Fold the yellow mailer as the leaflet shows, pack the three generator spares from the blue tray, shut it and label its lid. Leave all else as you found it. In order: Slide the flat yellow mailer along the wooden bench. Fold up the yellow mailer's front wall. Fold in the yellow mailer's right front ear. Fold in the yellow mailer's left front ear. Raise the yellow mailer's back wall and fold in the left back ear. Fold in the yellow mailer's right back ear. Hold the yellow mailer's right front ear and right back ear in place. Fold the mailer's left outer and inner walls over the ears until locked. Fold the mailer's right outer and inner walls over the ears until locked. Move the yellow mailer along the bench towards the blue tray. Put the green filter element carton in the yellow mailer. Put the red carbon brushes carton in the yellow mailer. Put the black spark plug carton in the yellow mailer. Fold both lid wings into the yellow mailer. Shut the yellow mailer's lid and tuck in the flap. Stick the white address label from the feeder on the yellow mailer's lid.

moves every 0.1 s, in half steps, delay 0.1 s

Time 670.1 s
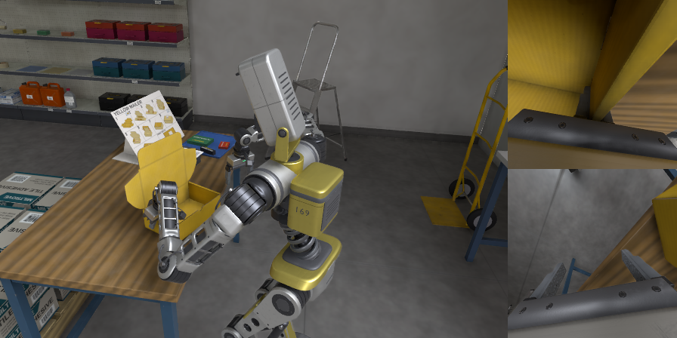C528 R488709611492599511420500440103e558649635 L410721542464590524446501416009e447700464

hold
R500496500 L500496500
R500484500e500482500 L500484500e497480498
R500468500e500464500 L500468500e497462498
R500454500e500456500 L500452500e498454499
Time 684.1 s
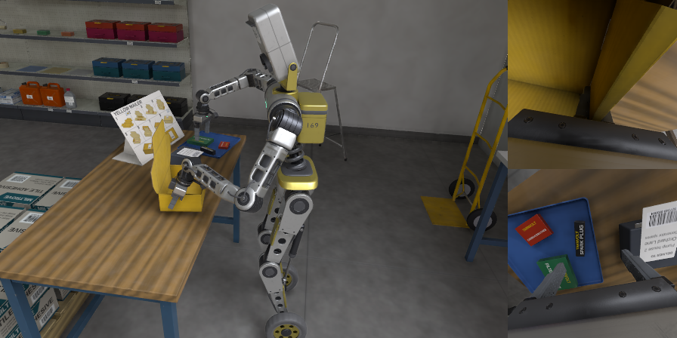C528 R435704717494600502464499407103e503631743 L420723576456590499502500400009e500684532

R480534588499502495500 L500512500
R481534586
R481536586499502497500
R480534588499502497500 L500502500
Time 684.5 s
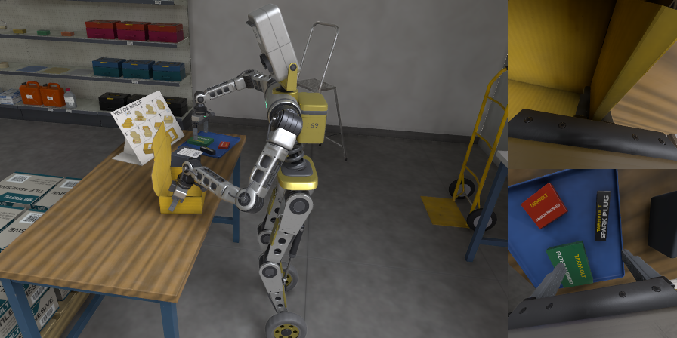C528 R431712736498600501463500407103e500632742 L420725576456590500502500400009e501684533

R481532582500502496500 L500502500500500500523
R490520552499502497500 L501504498
L503504499
L505506499499498497500
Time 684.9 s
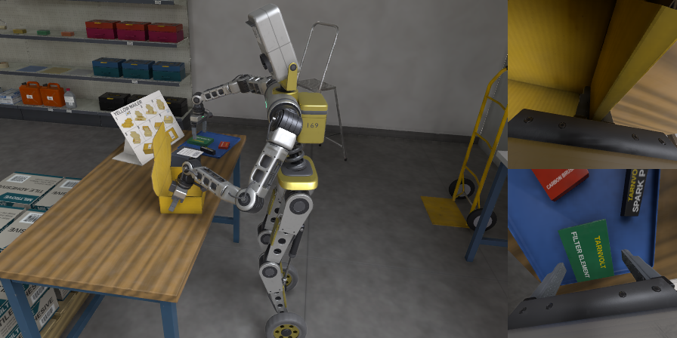C528 R428718752500600499462499408103e493637738 L420725576456590500502500400009e501684533

L507500500499500495500
L512460500499500490500
L522418499500500484500
L529400499501500479500
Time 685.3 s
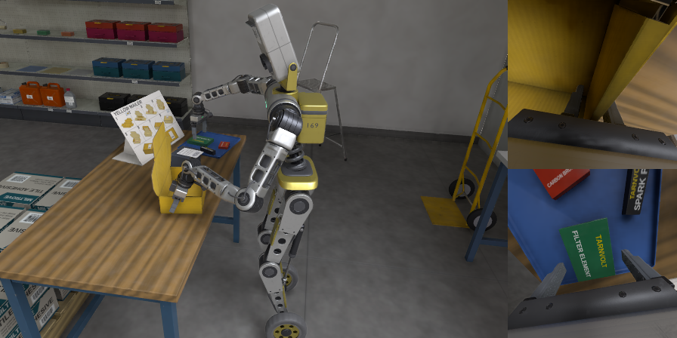C528 R428718752500600499461499408103e493637738 L421723576460592499502500400032e500684533

L527400498501504479500
L519418492497524482503
L513440487494544487500
L508450484493556491500e474450459
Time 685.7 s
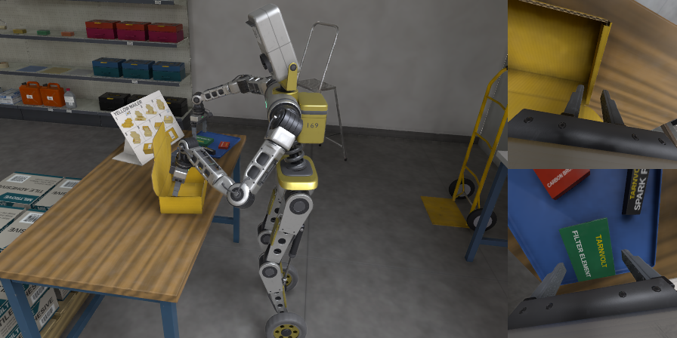C528 R428718752500600500461500408103e493637738 L427703575473596501495499400036e492678532

R500500500 L506452483493558491500e471432443
L507452481493556491500e470418440
L507452481495556490500e475424452
L506452483495558490500e478426463
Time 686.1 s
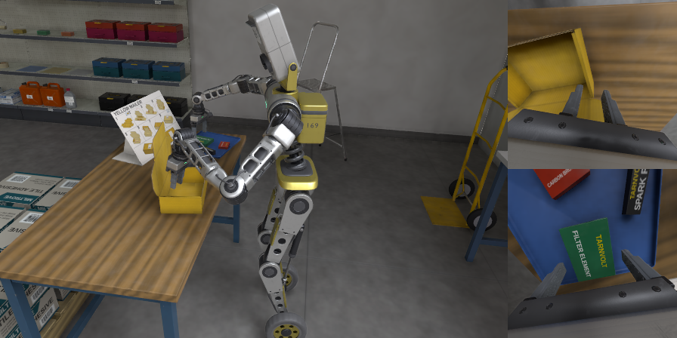C528 R428718752500600500461500408103e493637738 L428693571480598505456496411035e487665521

L502452485493558491500e480432472
L495450485495556492500e480440483
L487450487495556492500e476440493
L477448491496558495500e474440501
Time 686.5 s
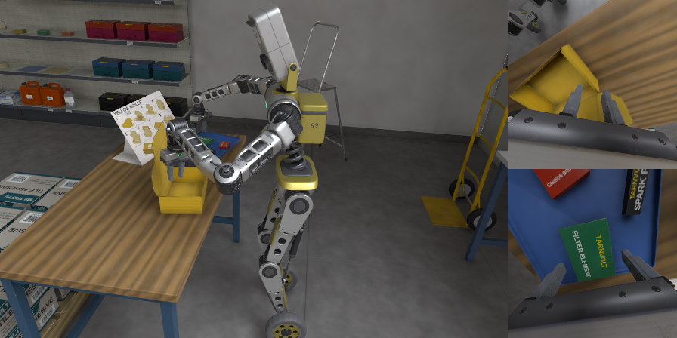C528 R428718752500600500461500408103e493637738 L429682568489599507423496437035e482651515

L466446494498558496500e469438509
L452446499499558495500e462442524
L438450502499556497500e457440537
L424468503501544498500e457452549
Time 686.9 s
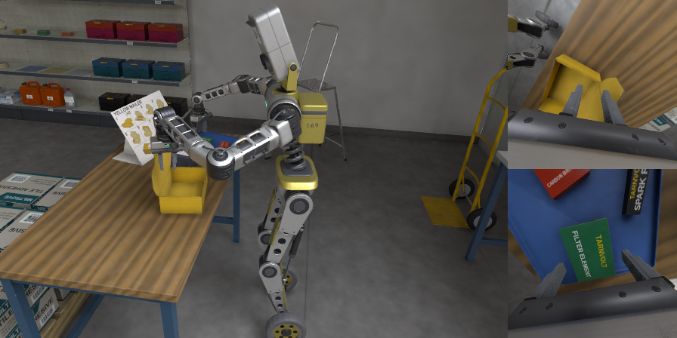C528 R428718752500600500461500408103e493637738 L422671566497600508403499474035e475638517

L418488500500528500500
L447500499500514500500
L479502499
L498500499499500502500
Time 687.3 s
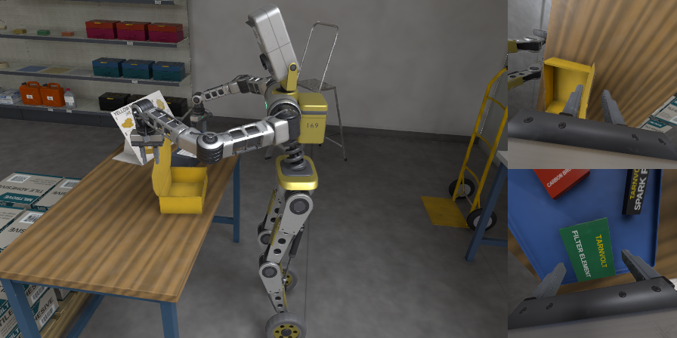C528 R427718752500600500461500408103e493637738 L407667567501600509400501498035e468630527

hold
R500504500 L500502500
R501516503
R504530505500502500500
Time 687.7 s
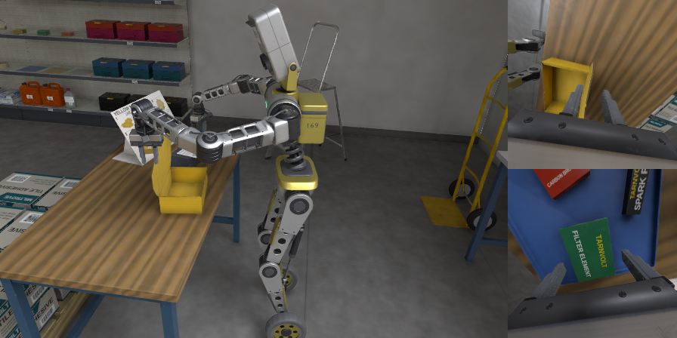C528 R428718752500600500461500408103e493637738 L407666566500600509400500498035e467630527

R502540504
R501540503
R500532500
R502522501502500501497 L500500500
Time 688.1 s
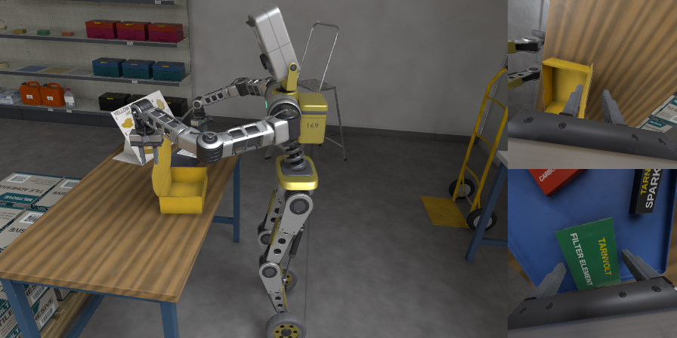C528 R428726753500600499461499408103e491641736 L407667566500600509400500498035e467631527

R500510500502500501496
hold
R500500500500500500497
hold
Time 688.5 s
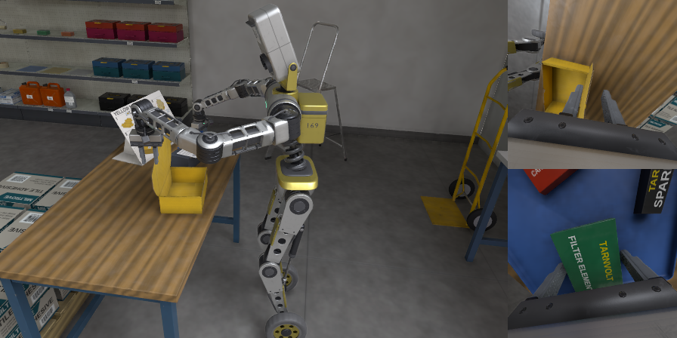C528 R428728753500600500461500408099e491642735 L407667566500600509400500498035e467631527

R499500502500500500497
hold
R498500499500500500497
hold
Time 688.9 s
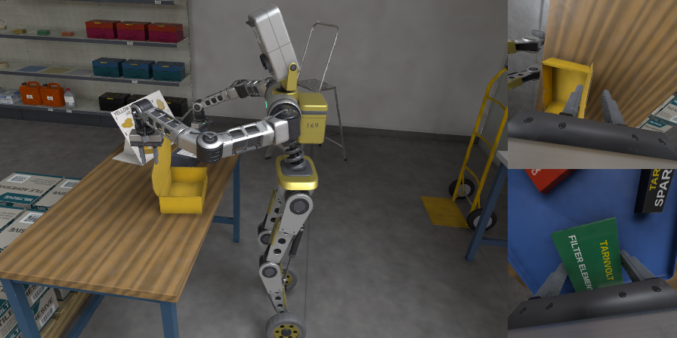C528 R428728753500600500461500408093e491642735 L407667566500600509400500498035e467631527

R501500498500500500497
hold
hold
hold
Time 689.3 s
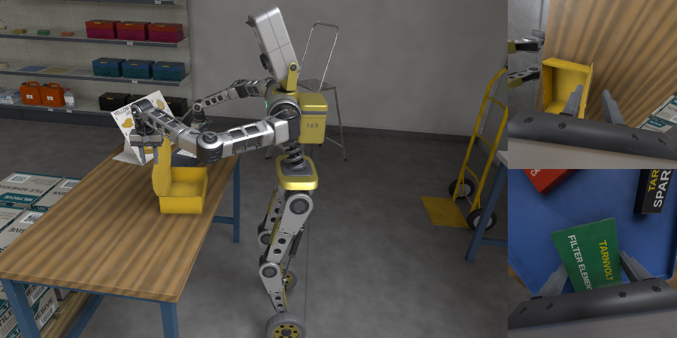C528 R428728753500600500461500408089e491642735 L407667566500600509400500498035e467631527

hold
hold
hold
R501498503
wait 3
R500474500
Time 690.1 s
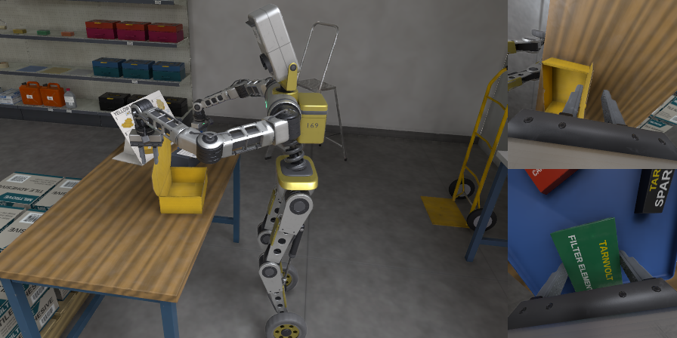C528 R428728753500600500460500408089e491642735 L407667566500600509400500498035e467631527

R500450496e513468517
R500432469500498500500
R500430437498494499500
R500444411498492499500
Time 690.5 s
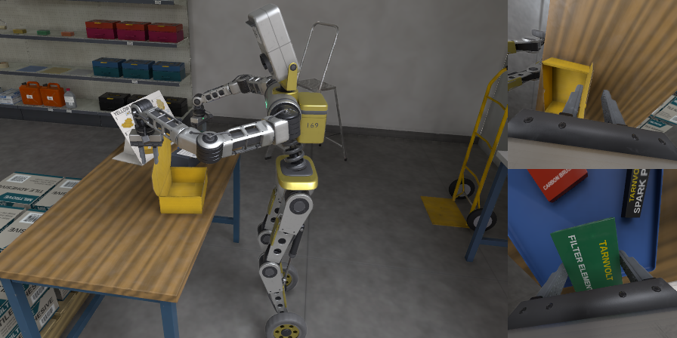C528 R428718749500600500462500408089e494637738 L407667566500600509400500498035e467630527

R498462394500492500500
R499472385500492500500
R500472383500492500500e487490495
R498476382498490499500e477490488
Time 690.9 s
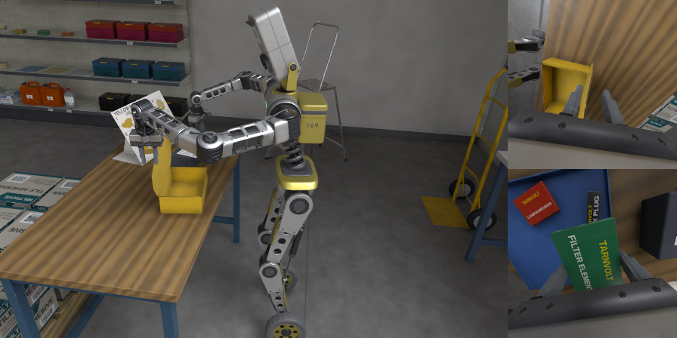C528 R428709727500600500467500406089e496633740 L407667566500600509400500498035e467630527

R498482382498490499500
R500490383500490500500
R499492381500492500500
R499496381498492499500
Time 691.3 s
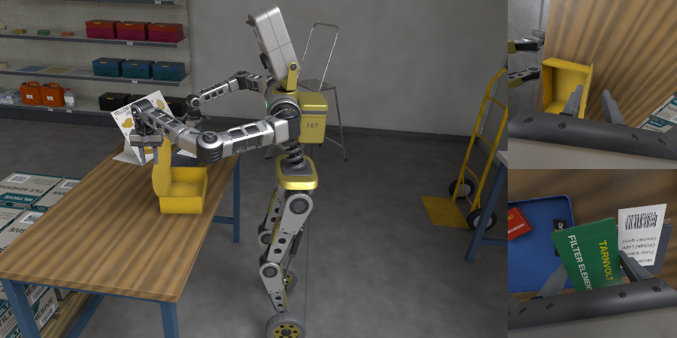C528 R428706702499600500474500403089e490632737 L407667566500600509400500498035e468630527

R499498381498490499500e447502459
R500498383500490500500
R498494382500490500500
R499496381498490499500
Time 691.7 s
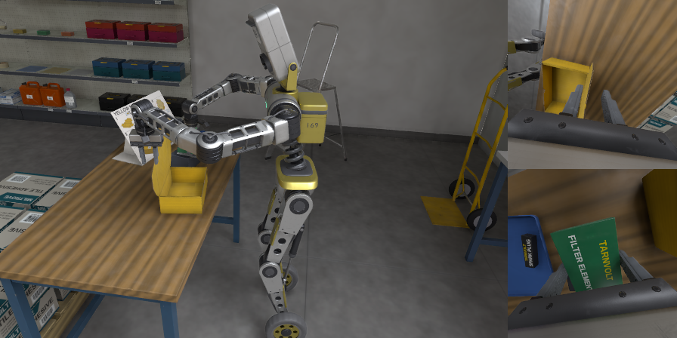C528 R428705676500600500480500402089e479634728 L407667566500600509400500498035e468630527

R499496381498490499500
R501496382500492500500e447508424
R498496382499492502500e451502419
R498496382499490502500
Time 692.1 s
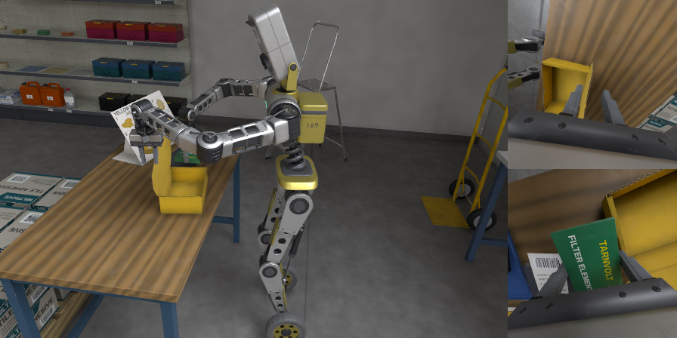C528 R429705654500600500486500401089e468636713 L407667566500600509400500498035e467630527

R498496382500490500500
R499496381500490500500
R499496381500492500500
R501496382499492502500e480498393
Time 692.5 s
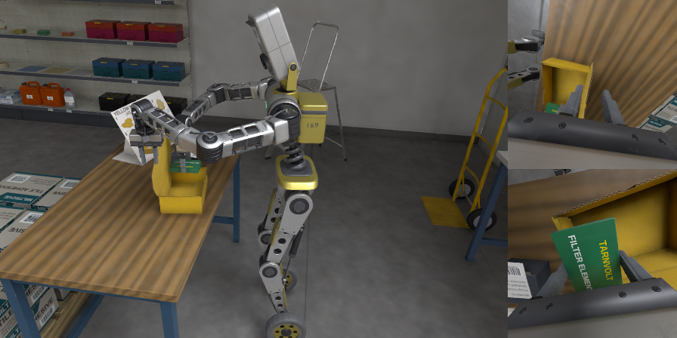C528 R428704626500600500494500400089e459637693 L407667566500600509400500498035e467630527

R500498383499490502500
R498506387498490499500
R499522397498492499500
R500562434
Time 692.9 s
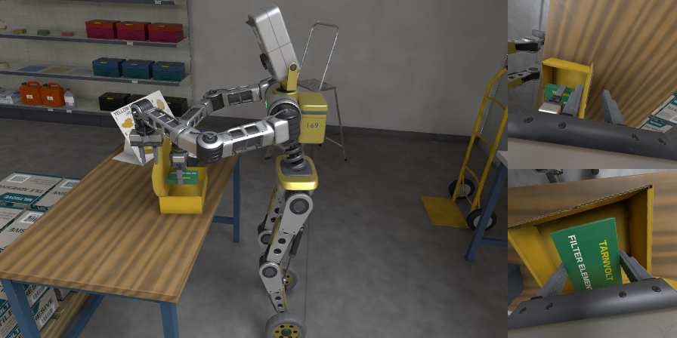C528 R428704604500600500500500400089e457638669 L407667566500600509400500498035e467630527

R500594477499498502500
R498594499
R499572502
R499550502
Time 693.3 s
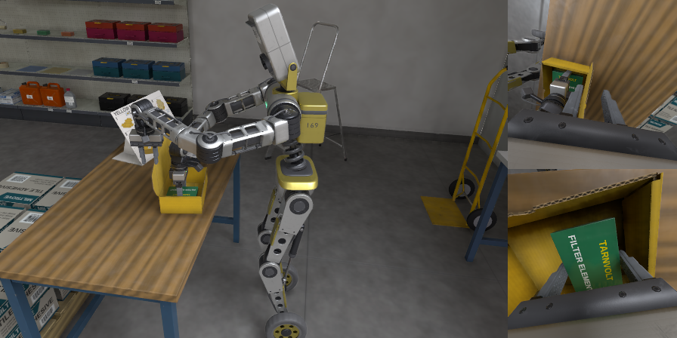C528 R429722595500600500502500400089e462647657 L407667567500600509400500498035e467630527

R500536500e507510488
R499518502e502502492
hold
hold
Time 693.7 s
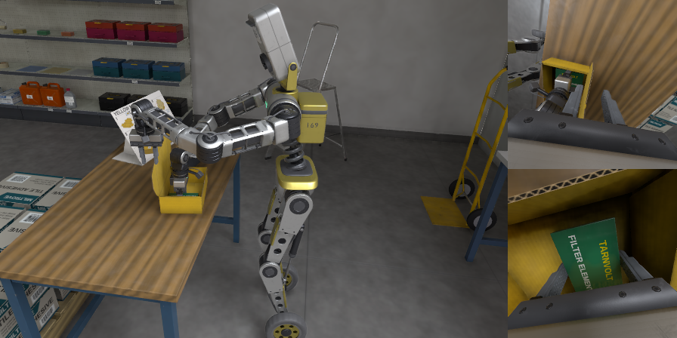C528 R429728595500600500502500400089e464650654 L407667566500600509400500498035e468630527

R500500500500500500510
hold
hold
hold
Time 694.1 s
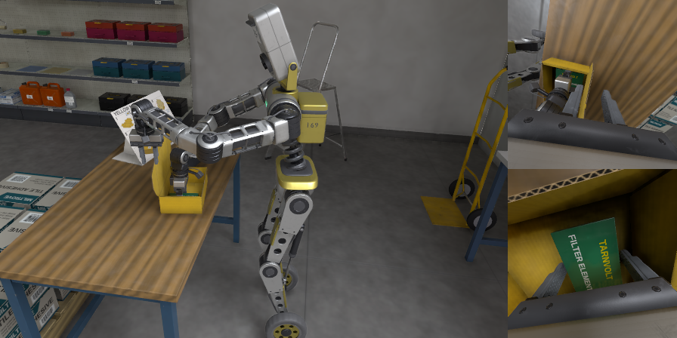C528 R429728595500600500502500400099e464651654 L407667566500600509400500498035e468630527

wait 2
R500474500
R500444500500500500488
R499410502
R502394508
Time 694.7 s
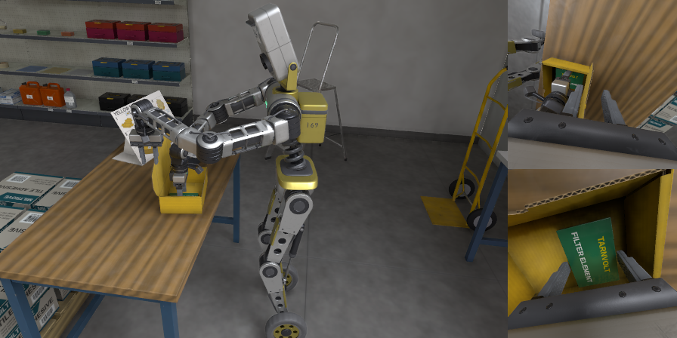C528 R429720595500600500502500400087e462648656 L407667566500600509400500498035e468630527

R509408540e475448565
R519440577501502498500
R527474607
R530494618500504500500
